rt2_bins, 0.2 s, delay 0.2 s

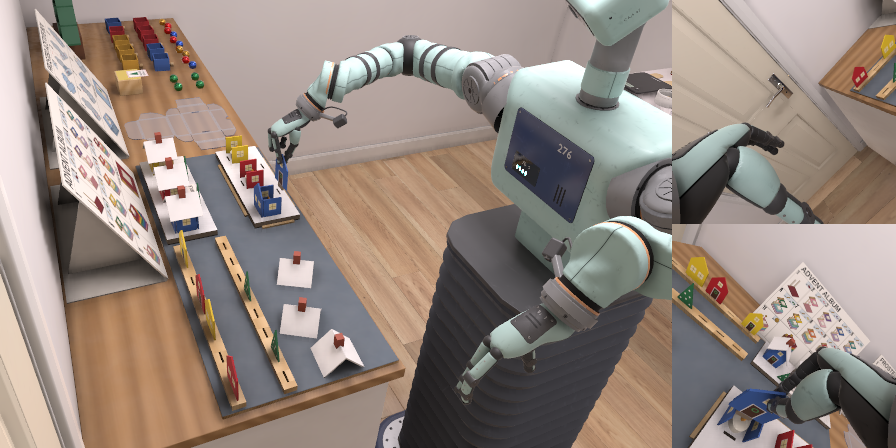R 407 -416 168, 8 0 -100, 99 -12 8, 0, tips 12 32 105, 15 43 105, 6 37 54. L 404 315 285, 0 0 -100, -100 0 0, 81, tips 13 10 103, 18 -89 104, 3 -90 105. Base. Camera 813 633 849, -37 -70 -60, -91 41 8

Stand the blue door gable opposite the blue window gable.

0 130 126 111 128 128 128 255 128 128 128 128 128 128 128 128 128 128 128 128 128 128 128 0 128 128 128 128 128 128 128 128 128 128 128 128
